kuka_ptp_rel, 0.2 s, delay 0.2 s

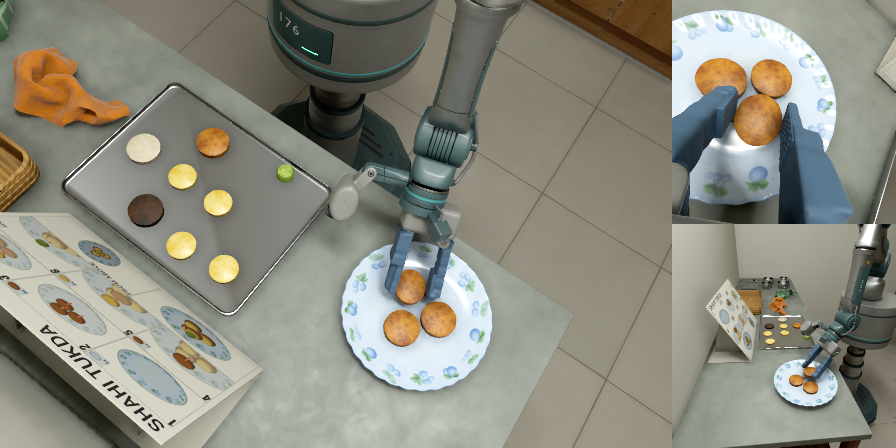R joints -56 52 119 -142 37 -15, 433 438 862, 64 28 -72, 49 -87 9, 51. Torso joints 262. Camera 761 487 1745, -36 -19 -91, -63 77 8

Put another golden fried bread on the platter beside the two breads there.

PTP_REL {A1 -0.06, A2 0.62, A3 -0.26, A4 -0.22, A5 0.30, A6 0.36}
GRIP(49.8)
